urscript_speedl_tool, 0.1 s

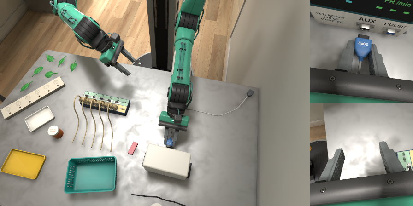R -131 640 508, 60 79 -15, -25 0 -97, 60. L 28 783 226, -17 71 -68, -97 0 25, 24. Base. Camera 810, -4 89 46, 100 4 0

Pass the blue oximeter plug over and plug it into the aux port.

speedl(in_tool([0.000, 0.000, 0.000, 0.00, 0.00, 0.00]), a=5) # right
rq_move(117) # right
speedl(in_tool([0.019, 0.002, 0.031, 0.00, 0.00, 0.00]), a=5) # left
rq_move(255) # left
set_base([0.000, 0.000, 0.00])
